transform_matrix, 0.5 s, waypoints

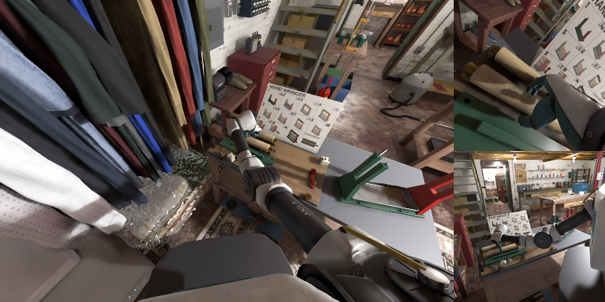R 669 -221 45, -5 5 -100, 76 -64 -7, 55, tips 15 11 124, 24 82 126, 6 81 125, -10 40 66, -22 39 60. Base. Head -8 48. Camera 88 -13 667, 63 -9 -77, -14 -99 0
matrix: 0.645 0.762 -0.052 0.669 0.764 -0.643 0.052 -0.221 0.006 -0.073 -0.997 0.045; gripper: 0.055; thumb: 0.015 0.011 0.124; index: 0.024 0.082 0.126; middle: 0.006 0.081 0.125; ring: -0.010 0.040 0.066; little: -0.022 0.039 0.060
base: 0.000 0.000 0.000
head: -0.143 0.842

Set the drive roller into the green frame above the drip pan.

matrix: 0.645 0.763 -0.052 0.669 0.764 -0.643 0.053 -0.220 0.007 -0.074 -0.997 0.044; gripper: 0.045; thumb: 0.015 0.016 0.124; index: 0.024 0.076 0.126; middle: 0.006 0.077 0.125; little: -0.021 0.039 0.060
